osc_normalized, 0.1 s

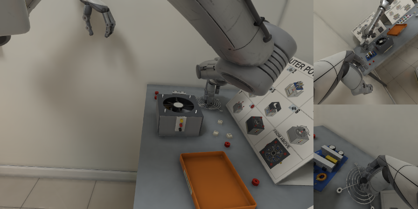R 760 -155 25, 4 3 -100, 86 52 5, 18, tips 16 33 134, 26 68 135, 7 68 135, -11 47 60. L 502 257 270, 0 0 -100, -56 83 0, 49, tips 13 -18 134, 25 -84 135, 6 -84 135, -11 -84 131. Base. Camera -1 -447 438, 69 52 -50, 63 -77 7

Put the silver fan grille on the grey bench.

[0.002, 0.001, -0.006, 0.000, 0.000, 0.000, 0.93, 0.000, 0.000, 0.000, 0.000, 0.000, 0.000, 0.000, 0.000, 0.000, 0.000, 0.000, 0.000, 0.000, 0.000, 0.000, 0.000, 0.000, 0.000, 0.05, 0.000, 0.000, 0.000, 0.000, 0.000, 0.000, 0.000, 0.000, 0.000, 0.000, 0.000, 0.000, 0.000, 0.000, 0.000]
